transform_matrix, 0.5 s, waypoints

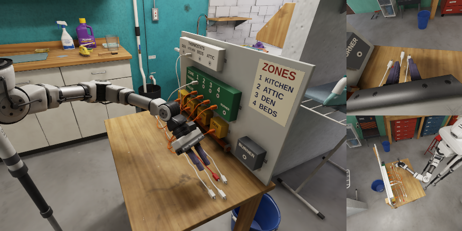R 776 -233 102, 27 -71 -65, -93 -36 0, 24. Base. Camera 494 -615 585, 34 78 -52, 91 -40 0
matrix: 0.229 -0.935 0.271 0.776 -0.609 -0.355 -0.709 -0.233 0.759 -0.002 -0.651 0.102; gripper: 0.024
base: 0.000 0.000 0.000

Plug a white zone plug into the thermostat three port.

matrix: 0.129 -0.980 0.151 0.780 -0.640 -0.198 -0.742 -0.267 0.757 -0.001 -0.653 0.048
